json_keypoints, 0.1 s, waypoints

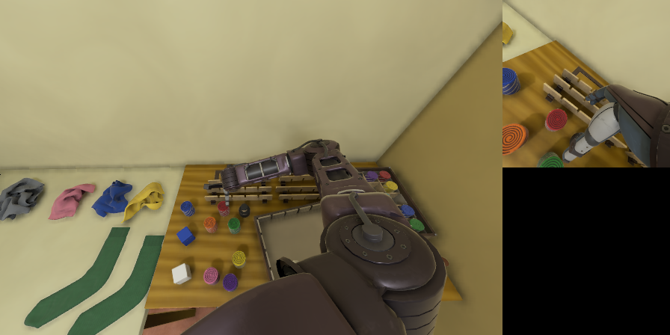R 463 -139 977, -14 21 -97, 86 -46 -22, 81, tips 13 -11 103, 20 89 104, 5 90 105, -9 34 56, -18 33 51. Base. Camera 116 -42 1587, 53 -32 -78, -52 -85 0
{"arm": {"points": [479.1, -165.1, 1092.8, 419.5, -116.4, 987.9, 506.2, -162.3, 965.5], "thumb": [12.7, -10.6, 103.2], "index": [19.7, 89.0, 104.3], "middle": [5.2, 89.6, 105.3], "ring": [-8.5, 33.9, 55.5], "little": [-18.2, 32.7, 50.6]}, "base": [0.0, 0.0, 0.000]}

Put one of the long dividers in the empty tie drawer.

{"arm": {"points": [488.9, -183.0, 1094.4, 439.6, -149.5, 978.7, 526.8, -199.1, 971.0], "thumb": [12.5, -10.3, 103.3], "index": [19.8, 89.0, 104.3], "middle": [4.3, 89.6, 105.3], "little": [-17.5, 32.2, 51.0]}, "base": [-0.2, 0.1, 0.000]}
